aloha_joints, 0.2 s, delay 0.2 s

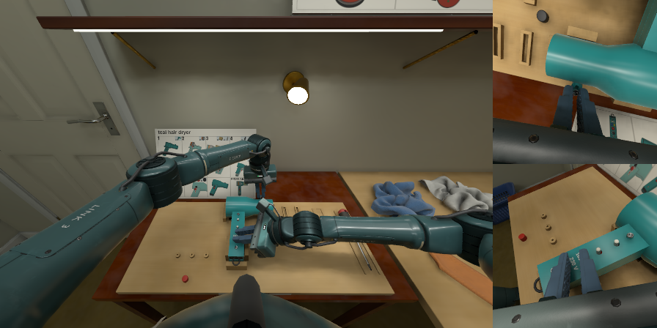R joints 62 43 -97 118 -132 24 13, 372 24 815, 21 79 -57, 97 -26 0, 14. L joints 78 -6 -90 44 -93 81 48, 541 -54 812, -7 -8 -99, 1 100 -8, 8. Torso joints 347. Base. Head 0 38. Camera 116 0 1288, 79 0 -61, 0 -100 0
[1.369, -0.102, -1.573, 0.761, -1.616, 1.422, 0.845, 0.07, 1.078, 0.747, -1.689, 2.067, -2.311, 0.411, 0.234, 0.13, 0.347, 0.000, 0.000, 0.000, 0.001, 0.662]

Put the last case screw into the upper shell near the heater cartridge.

[1.359, -0.114, -1.574, 0.733, -1.614, 1.420, 0.828, 0.00, 1.078, 0.746, -1.689, 2.066, -2.311, 0.411, 0.234, 0.13, 0.347, 0.000, 0.000, 0.000, 0.002, 0.662]
